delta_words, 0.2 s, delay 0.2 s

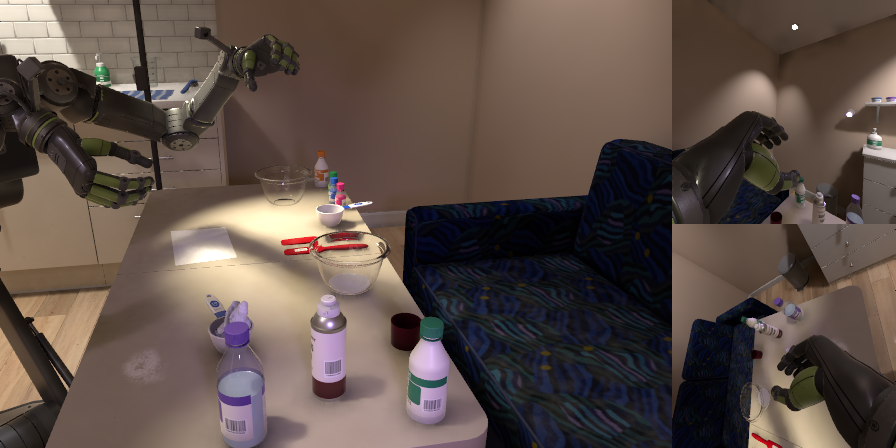R -302 244 836, 86 29 42, 20 57 -79, 24, tips 15 28 125, 21 67 126, 4 67 125, -12 68 122, -27 70 109. L -131 117 1042, 12 41 -91, -71 67 21, 50, tips 15 -14 124, 21 -79 125, 4 -79 125, -12 -80 122, -27 -81 109. Camera 1292, 0 37 93, 100 0 0

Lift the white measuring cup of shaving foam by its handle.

R right 12 down 53 away 5 tipaway 9 cw 1 tipleft 9 open 2t500499500i500500500m500501500r500500500l500500500 L right 1 down 29 near 16 tipaway 9 cw 10 tipright 11 open 1t500500500i500500500m500500500r500500500
